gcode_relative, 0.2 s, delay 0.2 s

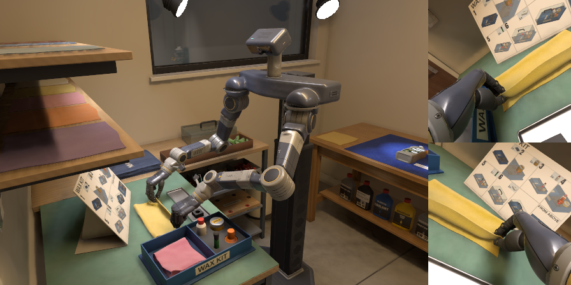R 553 -223 829, 24 13 -96, 97 1 24, 0, tips 14 40 125, 24 50 125, 7 52 127, -10 43 56, -22 42 51. L 549 20 830, 24 -9 -97, -97 7 -24, 0, tips 16 -40 124, 25 -50 126, 6 -48 125, -10 -43 56, -22 -42 51. Base. Camera 955 988 1576, -49 -80 -35, -85 53 -3

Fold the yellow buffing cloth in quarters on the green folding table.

T1 G91 G1 X-0.4 Y-0.4 Z-1.2
